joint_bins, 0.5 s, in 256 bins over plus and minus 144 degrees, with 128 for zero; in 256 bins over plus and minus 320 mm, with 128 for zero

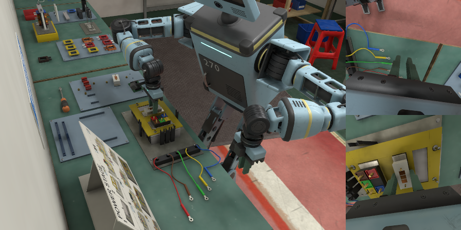R joints 109 39 -100 124 81 -82 101, 380 -139 77, -1 -1 -100, -25 -97 1, 33. L joints 126 78 -105 120 -90 86 23, 403 390 143, 1 0 -100, 32 95 0, 17. Torso joints 433. Base. Camera 1075 756 911, -54 -59 -61, -76 65 3

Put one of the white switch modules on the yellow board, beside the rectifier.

128 128 128 128 128 128 128 112 128 128 128 128 128 128 128 40 128 128 128 128
